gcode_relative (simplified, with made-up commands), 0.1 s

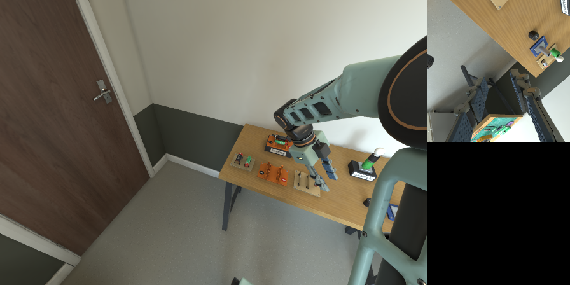R 475 33 231, 12 -63 -77, 90 -26 35, 41. Base. Camera -10 179 699, 63 39 -67, 53 -85 0

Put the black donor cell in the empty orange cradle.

G91 G1 X5.4 Y18.0 Z-1.5 A2.8 B-1.4 C-2.5 S40.5
